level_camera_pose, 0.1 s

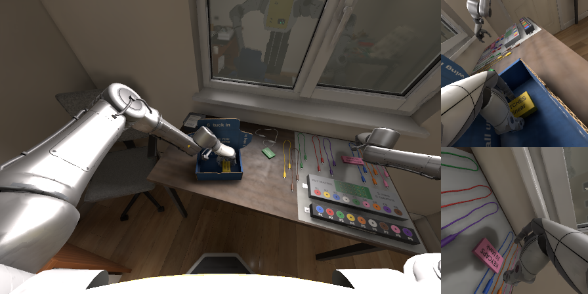R 737 614 506, 47 88 -9, 19 0 98, 45, tips 12 9 134, 16 93 135, 7 47 80, -11 43 71. L 34 683 464, 0 100 0, -100 0 -1, 24, tips 14 -20 134, 16 -73 135, 7 -48 68, -11 -47 60. Base. Head 0 49. Camera 705, 0 75 66, 100 0 0
R684654376547588491519500598045t500500500i500500500m500500500r500500500 L509671366500600500400500499024t500500500i500500500m500500500r500500500 B500500500 E500500

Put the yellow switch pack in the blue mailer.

L509671366500600500400500499010t499499500i500501500
